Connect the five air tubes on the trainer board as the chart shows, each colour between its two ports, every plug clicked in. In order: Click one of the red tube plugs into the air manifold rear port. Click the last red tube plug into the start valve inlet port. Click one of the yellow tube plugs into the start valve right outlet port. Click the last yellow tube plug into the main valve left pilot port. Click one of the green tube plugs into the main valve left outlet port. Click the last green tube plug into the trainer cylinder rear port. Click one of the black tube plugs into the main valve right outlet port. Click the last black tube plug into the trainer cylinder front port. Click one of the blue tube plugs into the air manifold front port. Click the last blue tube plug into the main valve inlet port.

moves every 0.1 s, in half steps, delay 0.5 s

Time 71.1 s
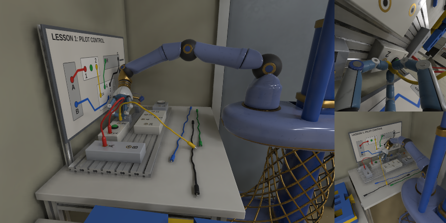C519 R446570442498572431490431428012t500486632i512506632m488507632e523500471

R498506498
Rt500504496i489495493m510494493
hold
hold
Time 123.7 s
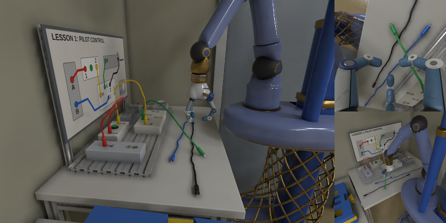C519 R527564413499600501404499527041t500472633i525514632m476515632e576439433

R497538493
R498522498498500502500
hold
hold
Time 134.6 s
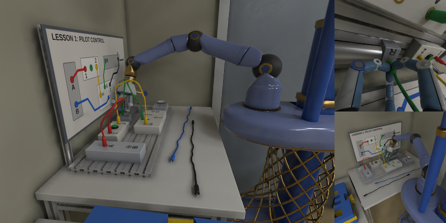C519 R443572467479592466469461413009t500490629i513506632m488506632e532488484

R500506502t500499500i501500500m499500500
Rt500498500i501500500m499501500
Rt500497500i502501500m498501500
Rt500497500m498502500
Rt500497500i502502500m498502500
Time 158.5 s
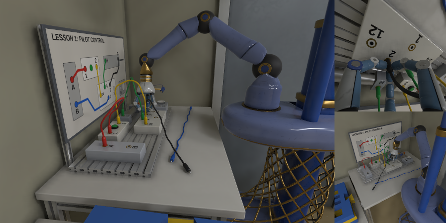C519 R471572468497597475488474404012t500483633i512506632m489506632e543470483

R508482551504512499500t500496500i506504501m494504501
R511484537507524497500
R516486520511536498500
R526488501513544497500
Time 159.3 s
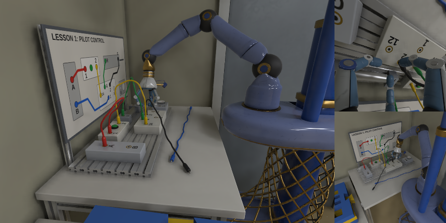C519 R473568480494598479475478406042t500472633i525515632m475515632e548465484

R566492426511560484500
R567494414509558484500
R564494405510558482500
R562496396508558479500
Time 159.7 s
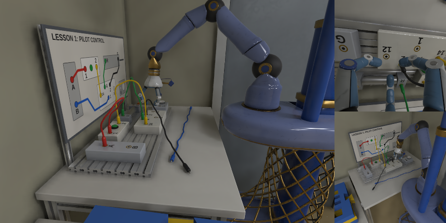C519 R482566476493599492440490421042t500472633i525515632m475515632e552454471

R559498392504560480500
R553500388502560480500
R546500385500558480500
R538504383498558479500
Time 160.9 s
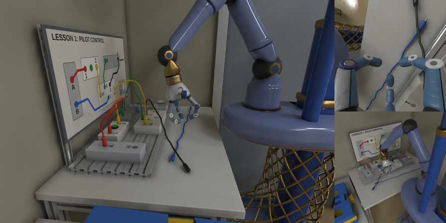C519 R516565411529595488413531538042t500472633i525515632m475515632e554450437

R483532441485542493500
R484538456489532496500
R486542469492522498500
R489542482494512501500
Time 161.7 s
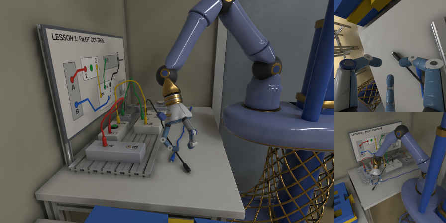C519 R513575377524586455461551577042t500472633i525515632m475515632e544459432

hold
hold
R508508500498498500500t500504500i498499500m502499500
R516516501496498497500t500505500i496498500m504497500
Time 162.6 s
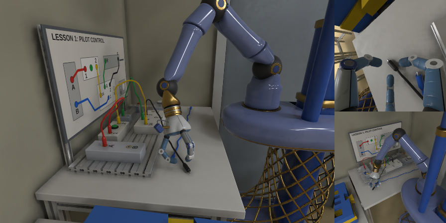C519 R512584375522584451465554577039t500474633i524514632m476514632e538465432

Rt500507496i490494494m510494494
Rt500499501i501501502m499501502
Ri504502503m496503503
Rt500496503i507504505
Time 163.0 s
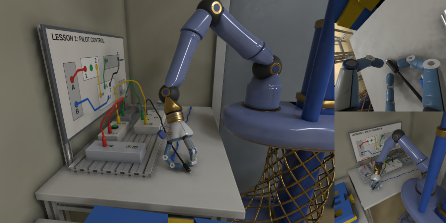C519 R514588375523583450466555576033t500476632i521513632m478512632e536468433

Ri504502502m496503502
Ri503502501
Ri503502501
hold
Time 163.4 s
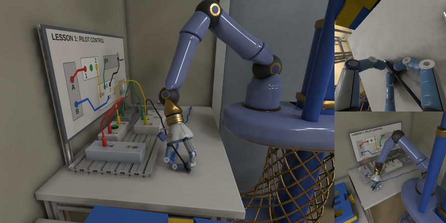C519 R514590375523583449466555576018t500481630i514508629m486508629e535469433

R502502500t500506500i497499501m503499501
R504504503m504498501
Ri496498500
Rt500504500i495498500m504498500
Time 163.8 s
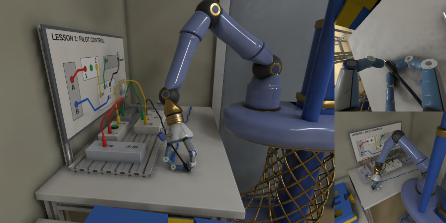C519 R514589375523583449466555576029t500477633i520511632m481511632e535469433

Rt500499500i495498500m505498500
Rt500498500i495498500m505498500
Ri500501500m505498500
Rt500502499i497499498m502499498
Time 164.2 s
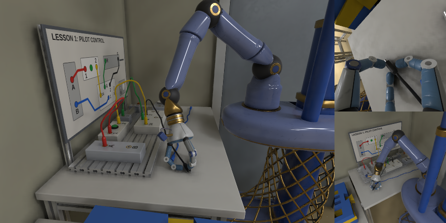C519 R514590375523583449466555576022t500482633i518509633m483509633e535469433

Rt500505497i493497495m506497495
Rt500508496i489495493m509496492
R500502500i489495493m510495493
Rm510496493
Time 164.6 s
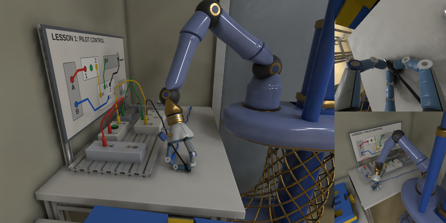C519 R514590375523583449466555576016t500482633i514507633m487507633e535469433

R500498500
R500488500
R500476500i490497494
R498464500t500502499m511497493
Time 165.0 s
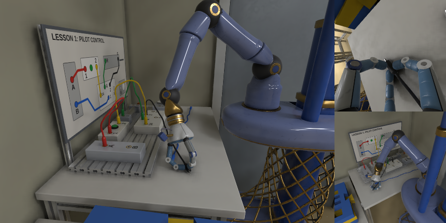C519 R514590375523583449466556576013t500484631i513506632m488505632e535469433

R498458500
R498456500
R500466500
Rt500502500i489497493
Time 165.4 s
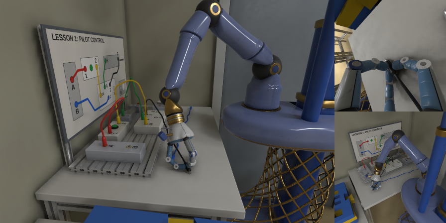C519 R514588375523583449466556576010t500487630i513506631m488505631e537467433

Rm511498493
hold
Ri489498493
R502490511502498500500
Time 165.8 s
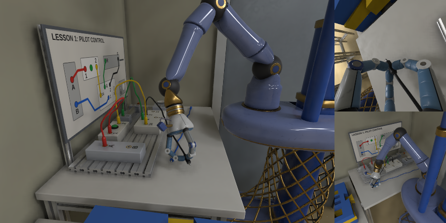C519 R514579375522583449466555576010t500487629i513506631m488505631e541461433

R504472529504494503500t500501500
R508456551507492504500i488498493m512498493
R508450569511488504500
R510448582513484507500
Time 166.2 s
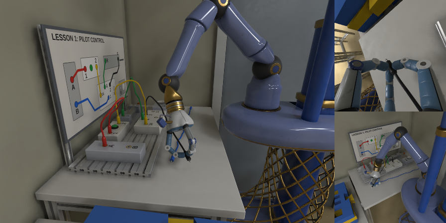C519 R514578375523583449466555576010t500488630i513506631m488505631e541461433

R510448592515482507500i488498492
R509450598517480508500
R508456600519478506500
R506460601524478505500
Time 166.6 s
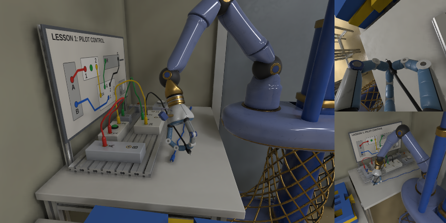C519 R515572383523586454461552576010t500488630i513506632m488505631e548454436

R503464605526476503500
R501466606528474504500
R497470605530474504500t500500501m513499492
R495472605531472506500
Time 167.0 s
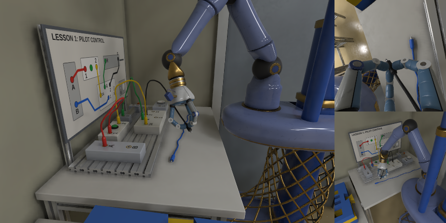C519 R517561403523591466448541575010t500488630i512506631m488505631e559445441

R491476606531468508500
R489480606532466513500m512499493
R485482603532464515500
R482484596529462518500
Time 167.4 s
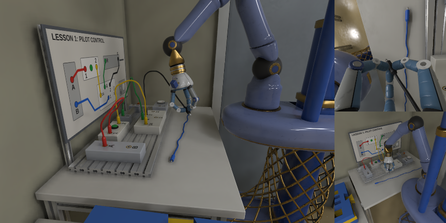C519 R518554426523596487434525571010t500488630i512506632m488505631e566441443

R479488592525460519500
R478492587522460523500i487499492
R477494583520458524500
R474496578515458526500
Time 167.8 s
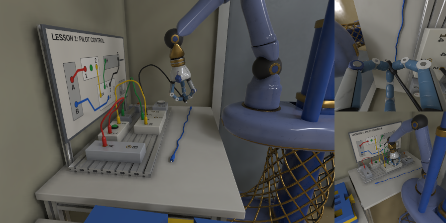C519 R516549449515598512418505557010t500487631i513506632m488506631e572439444

R470498576511458527500
R467500573507458528500
R464502568503458527500
R465504560499462524500
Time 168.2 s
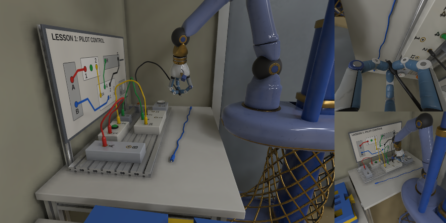C519 R511547469494595530406485530011t500487631i513506632m488506632e579436447

R467504550498470520500t500499500
R471502543498476518500
R474504538497478516500
R470506539493478515500
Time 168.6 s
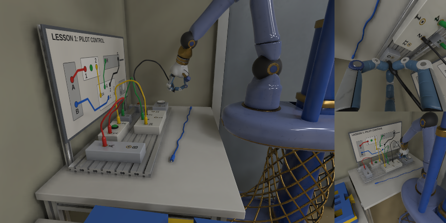C519 R504547483470590531405468503011t500487631i512507632m488506632e582436450

R459508541489476516500m512499493
R450508543489474516500e521548637
R439510547484470517500e517572646
R422516551478464516500e506604658
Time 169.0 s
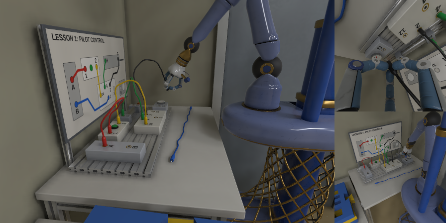C519 R496548495450585520413454481011t500486631i512506631m488506631e581437464

R408524553473462513500e486630646
R401530545472464509500e456640616
R402534531476468505500
R410538518485472501500
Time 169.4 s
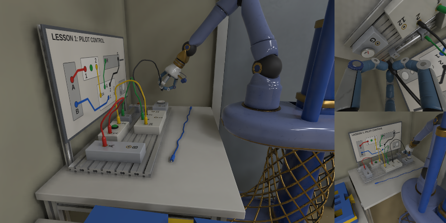C519 R487550503440580504423444470011t500486631i512506631m488506632e584447491

R423538507492474498500
R437536497496474499500
R453534492498478502500
R467532491500484502500
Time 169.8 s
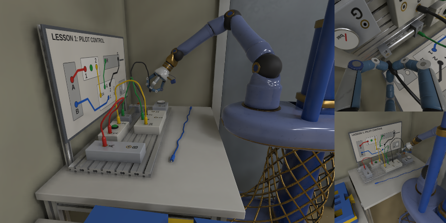C519 R468554512438574473436433463011t500486631i512506631m488506632e576474515

R481522492502490500500
hold
R498502498
R500500500
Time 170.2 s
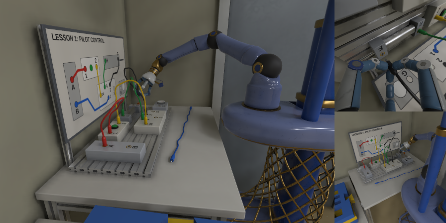C519 R453562512447572456444431455011t500486631i512506631m488506632e559493516

Rm512500493
hold
R500498500
R498496500m512499493
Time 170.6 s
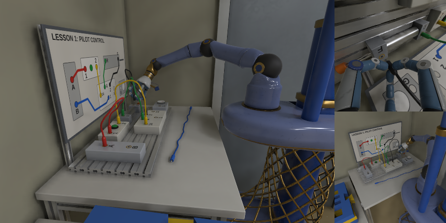C519 R450566511449572453447431451011t500486631i512506631m488506632e555497515

hold
hold
hold
R500508500503500496500
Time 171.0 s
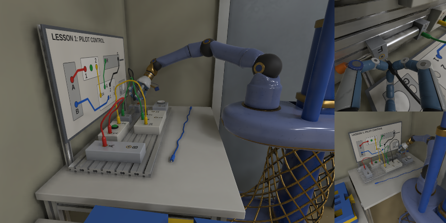C519 R450566511449572453447431451012t500486631i512506631m488507632e555497515

R500516500506500493500
R500516500508500491500
R500514500507500493500
hold
R500502500502500498500
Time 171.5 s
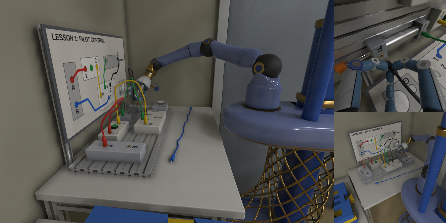C519 R450566511449573454447431451012t500486631i512506631m488507632e555497514

hold
hold
hold
hold
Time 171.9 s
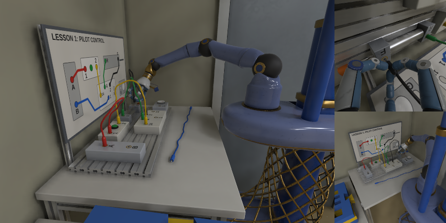C519 R450569511453577457444436447012t500486631i512506631m488507632e553497512

hold
hold
Ri488498492
hold
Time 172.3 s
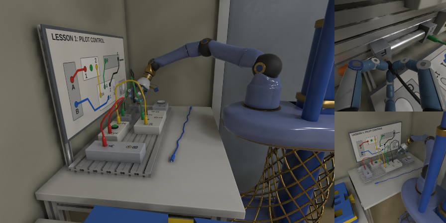C519 R450570511454578457443437447012t500486631i512506631m488507632e552497512

R494502499
R488506500
R488506500
R490506498
R496506499
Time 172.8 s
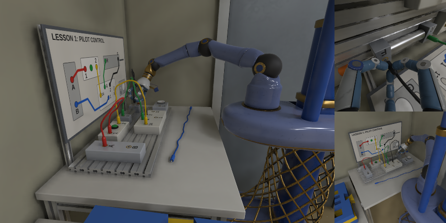C519 R450570511454578457443437447012t500486631i512506631m488507632e552497512

R498506500
hold
hold
hold
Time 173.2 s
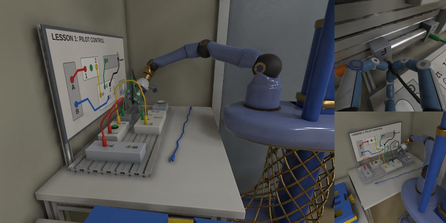C519 R448570511454578457443437447012t500486631i512506631m488507632e550499511

R500504500509502494500
R502506500519502488500
R502506500524502484500t500504497i490495494m509495494
R504506503524502484500
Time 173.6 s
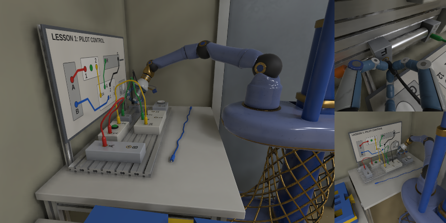C519 R447571511454578457443437447012t500486631i513507631m488507632e550500511

R504506503524504484500
R502504502523504486500
R502504502516502491500t500501500
hold
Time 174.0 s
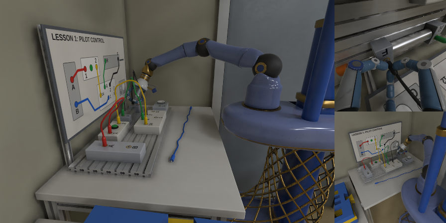C519 R448572511459585466439447441011t500487630i513507631m488507631e547495507

hold
R502504502500500498500i492497496m508498496
Ri497499499m503499499
R502506502t500499500i501500500m499500500
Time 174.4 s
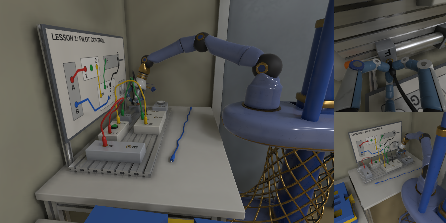C519 R448573512466592480433462436009t500489629i513506631m488505631e544490501

Rt500498500m499501500
Rt500497500i501501500m498501500
Rt500497500i501501500
hold
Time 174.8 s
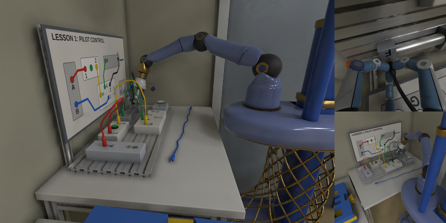C519 R448573512467592481433462436009t500490629i513506631m488505631e543490501

hold
hold
hold
R498498500
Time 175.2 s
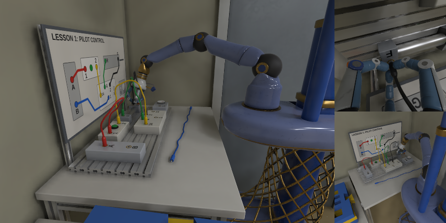C519 R449573512467592481433463436014t500487629i515507631m486506631e543490501

R497494495502502500500
R494490491504504503500
R494486489505504503500
R494488491505504503500
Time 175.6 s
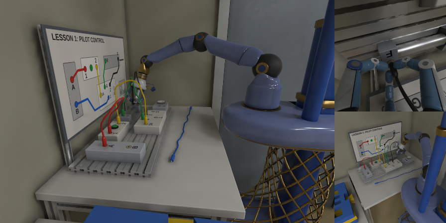C519 R449573512467592481433463436015t500486629i515507631m486506631e543490501

R495492495t500499501m499501500
Rt500498502i500501500m499502500
Rt500498502
hold
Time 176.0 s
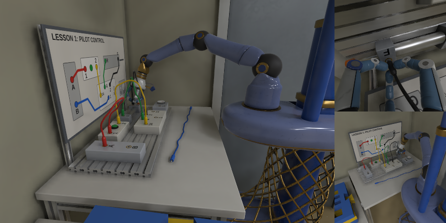C519 R448572511465592483432463437015t500486629i516507631m486506631e543488500

hold
Ri500501501m500501501
Rt500500502i499501501
Rt500504502i496499501m503499501
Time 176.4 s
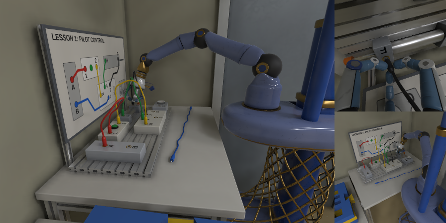C519 R447571510464592485432463437017t500484630i515508632m485507631e543486499

Rt500504501i496498500m504498500
Rt500499500i496497500m504498500
Ri500500499m504498500
Rt500505497i494496496m505497497
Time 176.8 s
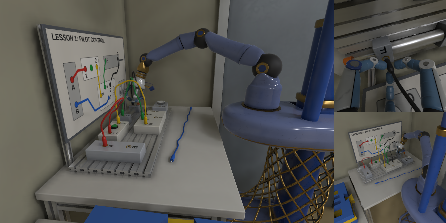C519 R447571510464592485432463437019t500483631i515509632m485508632e543486499

Rt500512493i486492489m513493489
Rt500514492i484491488m514492488
Rt500514491i484491487m516491487
R496500499507500493500t500516489i483490485m517491485
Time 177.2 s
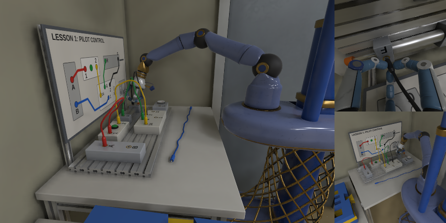C519 R447571510464592485432463437014t500484633i513507633m487507633e544486499

R492502498515500485500t500517488i481489484m519491484
R492506498513500488500t500517487
R494512499505500495500i482489485
R496516499
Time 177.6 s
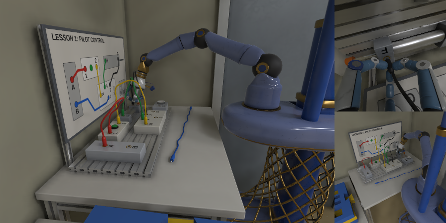C519 R447571510465592485432464437011t500485633i511506632m489505631e544486499

R494520499
R494520499
R494520499
hold
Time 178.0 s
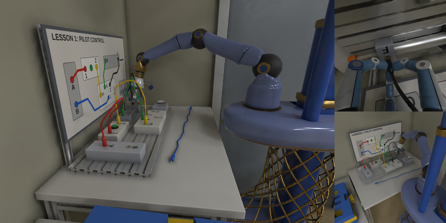C519 R447571511472596492429474434010t500486632i511507631m489505631e539487494

R494514499
hold
hold
R498504500
